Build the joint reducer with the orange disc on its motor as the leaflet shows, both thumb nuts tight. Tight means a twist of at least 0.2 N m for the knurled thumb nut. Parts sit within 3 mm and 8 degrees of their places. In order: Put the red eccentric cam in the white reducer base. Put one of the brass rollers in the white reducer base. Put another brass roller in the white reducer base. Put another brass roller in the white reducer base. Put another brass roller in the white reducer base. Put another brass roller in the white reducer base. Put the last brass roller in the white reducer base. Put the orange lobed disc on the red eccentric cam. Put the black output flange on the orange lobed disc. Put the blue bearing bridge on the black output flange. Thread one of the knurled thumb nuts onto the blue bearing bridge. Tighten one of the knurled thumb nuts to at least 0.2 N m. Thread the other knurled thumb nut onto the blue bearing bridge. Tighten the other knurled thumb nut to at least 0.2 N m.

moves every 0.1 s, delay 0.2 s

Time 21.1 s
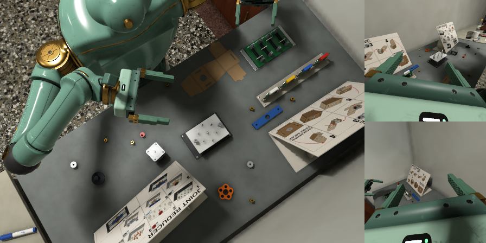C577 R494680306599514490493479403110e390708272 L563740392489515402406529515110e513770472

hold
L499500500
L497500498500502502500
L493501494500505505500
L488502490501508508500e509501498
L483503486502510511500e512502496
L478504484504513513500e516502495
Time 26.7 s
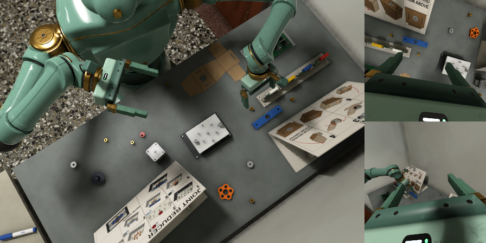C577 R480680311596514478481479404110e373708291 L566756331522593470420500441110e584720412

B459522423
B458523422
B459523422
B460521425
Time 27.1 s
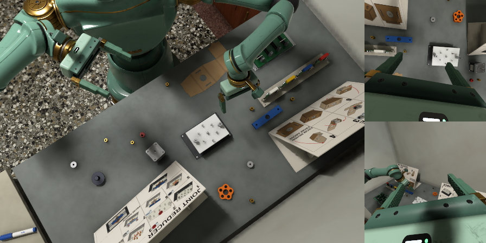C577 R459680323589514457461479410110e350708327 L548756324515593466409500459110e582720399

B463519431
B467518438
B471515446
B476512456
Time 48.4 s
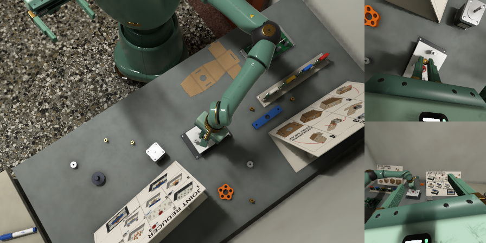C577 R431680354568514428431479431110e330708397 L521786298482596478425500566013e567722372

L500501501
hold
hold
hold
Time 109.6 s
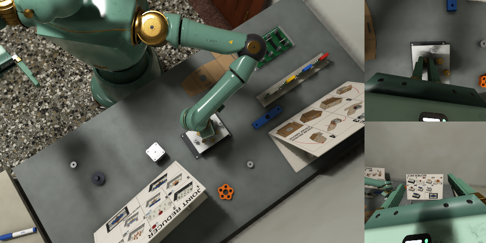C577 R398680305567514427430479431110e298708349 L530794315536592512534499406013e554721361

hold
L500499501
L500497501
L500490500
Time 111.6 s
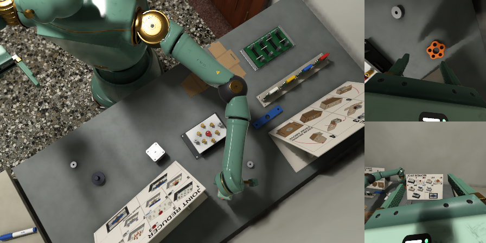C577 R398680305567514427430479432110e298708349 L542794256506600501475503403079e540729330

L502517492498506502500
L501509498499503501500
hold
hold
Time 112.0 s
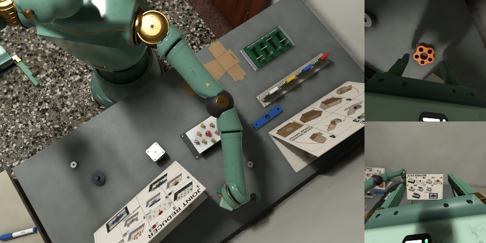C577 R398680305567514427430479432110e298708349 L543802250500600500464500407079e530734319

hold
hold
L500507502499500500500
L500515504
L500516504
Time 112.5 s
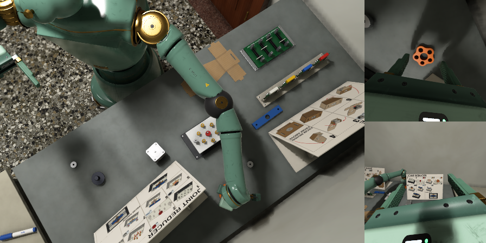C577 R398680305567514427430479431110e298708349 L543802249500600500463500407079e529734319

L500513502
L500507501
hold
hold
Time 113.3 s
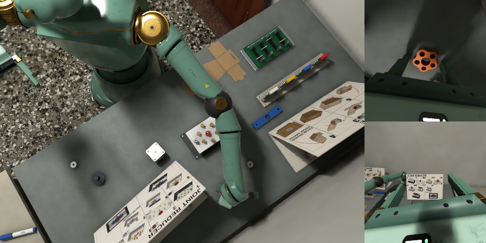C577 R398680305567514427430479432110e298708349 L544809251500600500463500407065e529738320

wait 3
L500500501
hold
hold
L500490501
L499480504
L496471513500502500500
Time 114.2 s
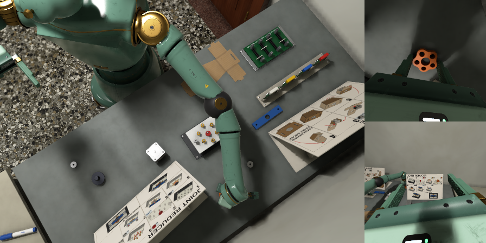C577 R398680305567514427430479431110e298708349 L543809251500600500463500407060e529738320

L493467524500504500500
L490469536500509500500
L487475544501513501500
L486479547501514501500
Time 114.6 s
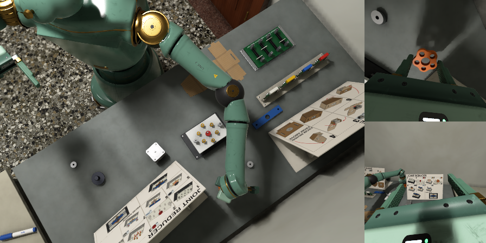C577 R398680305567514427430479431110e298709349 L541797257501600499459499409060e538732327

L486481548501514501500
L485483549501514501500
L485485549501515501500
L485486549501515501500
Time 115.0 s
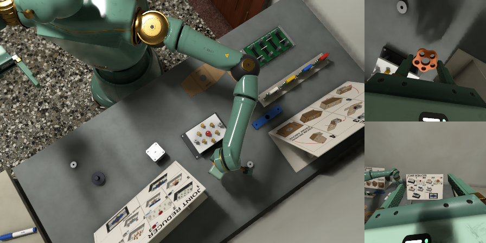C577 R398680305567514427430479431110e298709349 L535788277501600498441499419060e549725346

L485488549501515501500
L486496546501514500500
L488504540501512500500
L492510526501509501500
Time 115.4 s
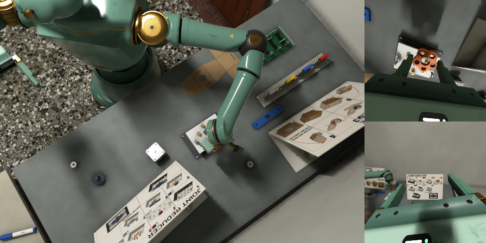C577 R398680305567514427430479431110e298709349 L529783297500600498425499434060e555718363

L496513512501506501500
L499511504
L500506501
L500503500
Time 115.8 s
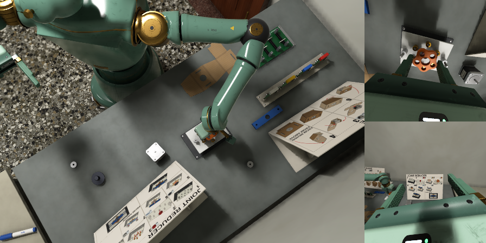C577 R398680305567514427430479431110e298709349 L526787306500600500418500443060e555715370

hold
hold
hold
hold
hold
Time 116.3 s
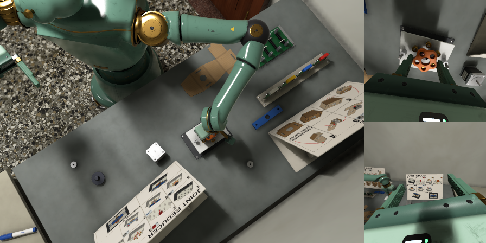C577 R398680305567514427430479431110e298708349 L526788306500600499418500443060e555715370

hold
L500501501500501500500
L501502501
L501503500500501500500
L501504500
L500505500
L500505500
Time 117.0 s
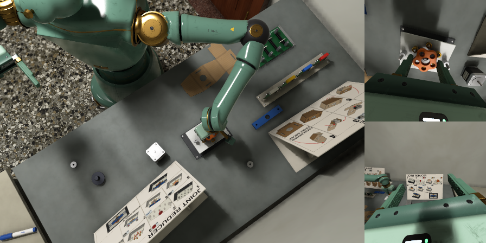C577 R398680305567514427430479431110e298708349 L526789306500600500417500444060e555715370

L500505501
L500505501
L500505500
L500505500
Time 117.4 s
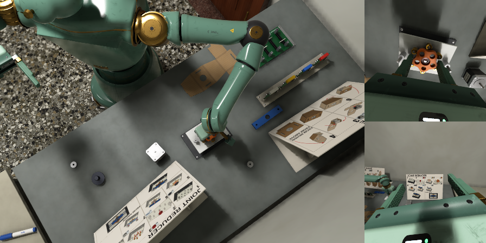C577 R398680305567514427430479431110e298708349 L526792306500600500417500444060e555716369

L500505500
L500505500
L500505500
L500503501
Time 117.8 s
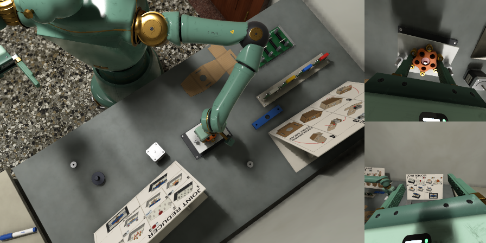C577 R398680305567514427430479432110e298708349 L526794306500600500417500444060e555716368

hold
hold
L500500500
hold
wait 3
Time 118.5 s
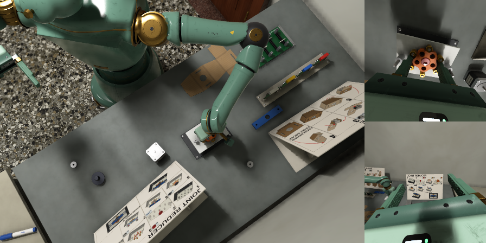C577 R398680305567514427430479432110e298709349 L526795306500600500417500444060e555716368

hold
hold
hold
L500500500500500500510
L500500500500500500506
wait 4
L500497501
L500489501499502500500
L499479500498505500500
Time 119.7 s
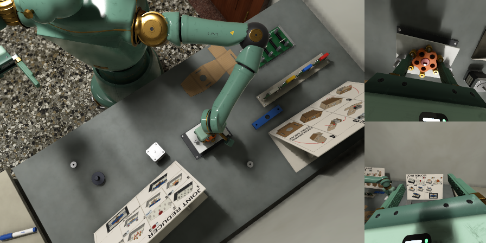C577 R398680305567514427430479432110e298708349 L526795306500600500417500444066e555716368

L493466497497508500500
L485458494497509500500
L471464489497510499500
L459476484496511499472
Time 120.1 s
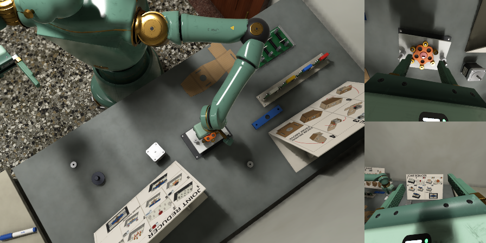C577 R398680305567514427430479432110e298708349 L524784305500600496413498451066e555715371

L452488480496512500500
L449495479496511500500
L447498480496511500500
L447499480496511500500
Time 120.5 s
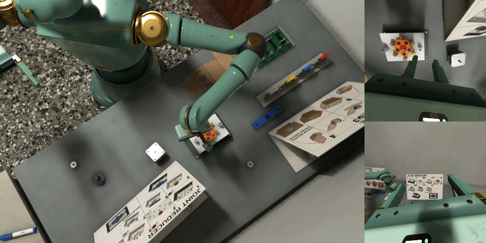C577 R398680305567514427430479432110e298708349 L506775298500600491406497466038e554718360

L448500480496511500500e475516451
L448501480495511500500e473513454
L448501480495512500500e469511456
L448502480496511500500
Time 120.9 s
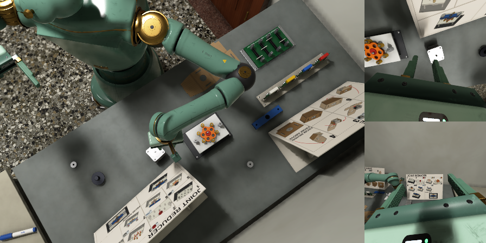C577 R398680305567514427430479432110e298708349 L484775289499599485402496482038e546727339

L448502480496511500500
L448503480495511500500
L448504480495511500500
L448505479495511500500
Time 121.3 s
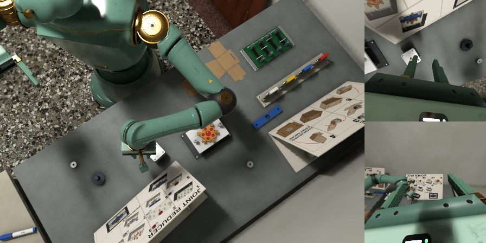C577 R398680305567514427430479432110e298708349 L461776280496598480400496499038e531731320

L449506479495512500500
L449507480495512500500
L449509481495511501500
L452515482496511501500e460504487
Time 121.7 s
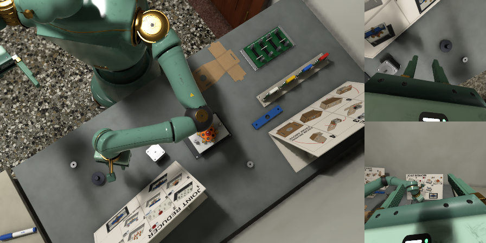C577 R398680305567514427430479432110e298708349 L439779271493597475401498517038e513733308

L462526485496511500500e469507492
L473532489496509500500e479514498
L486529494497507501500
L496520497497505501500
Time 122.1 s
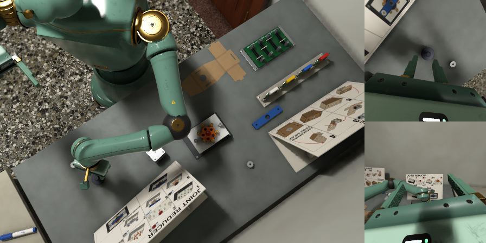C577 R398680305567514427430479432110e298708349 L420787263490595471405499532038e496735301

L501511499
hold
hold
hold
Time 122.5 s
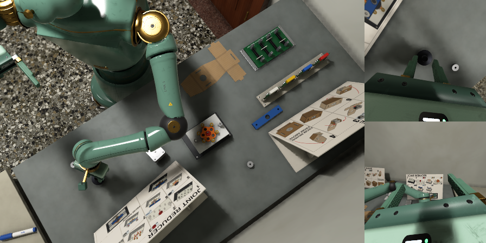C577 R398680305567514427430479431110e298708349 L418795262487594469407500538038e493741302

hold
L499507499
L498513498e496503500
L498515498e497500499
L499514499e498501500
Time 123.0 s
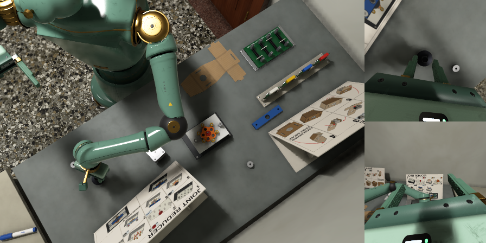C577 R398680305567514427430479432110e298708349 L417797262487594469407500538038e493741302

L500513500
L500511501
L500507501
hold
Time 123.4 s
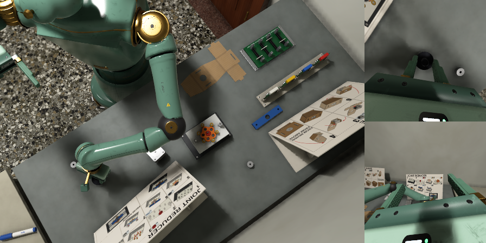C577 R398680305567514427430479431110e298708349 L417803261487594469407500538038e491742302

hold
L500499500500500500470
L500499500
hold
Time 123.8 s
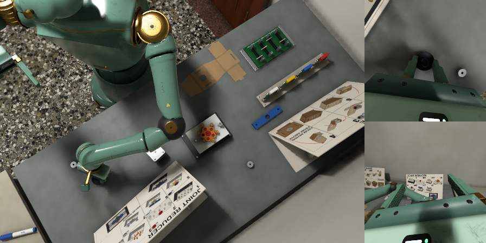C577 R398680305567514427430479431110e298708349 L417804261487594469407500538038e491744303

hold
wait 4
L501489501
L503477502500501500500
L510466504500502500500
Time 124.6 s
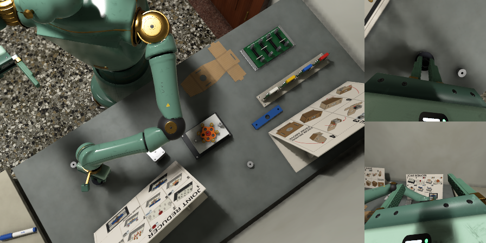C577 R398680305567514427430479431110e298708349 L417804261487594469407500538017e491744303

L519460508500503500500
L532464513500503500500
L542472517500503500500
L548480520501503500500
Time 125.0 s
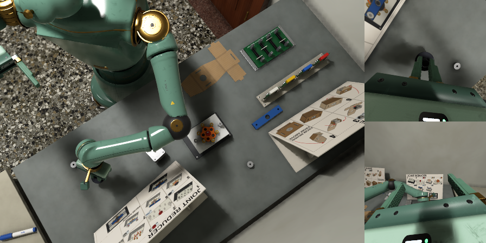C577 R398680305567514427430479431110e298709349 L421791263486594469408500540017e497736302

L550485521501503499500
L551488521501503499500
L551489521501503499500
L551489521501504500500
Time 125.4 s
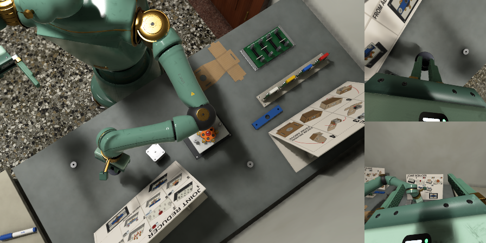C577 R398680305567514427430479431110e298709349 L440782271485594469410500544017e517730310

L552490521501504500500
L552491521500503500500
L551491521500503499500
L551492521501503499500
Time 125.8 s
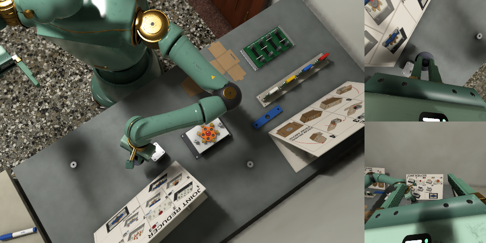C577 R398680305567514427430479431110e298709349 L462777280483594470413500549017e537727326

L552492521501503500500
L552493521501503500500
L552493521500503500500
L551494521500503500500
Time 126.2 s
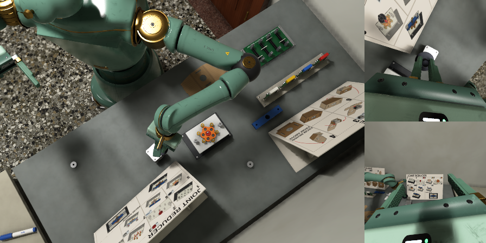C577 R398680305567514427430479431110e298709349 L484773289482594471415500553017e551722349

L551495521500503500500e505492554
L551498520501503500500
L549502520501503500500
L542515517500503499500
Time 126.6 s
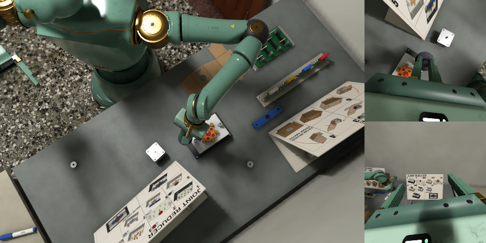C577 R398680305567514427430479431110e298708349 L506771298481594472418500557017e556717374

L531526512500502499500
L518527507500502500500
L508520503
L501512502
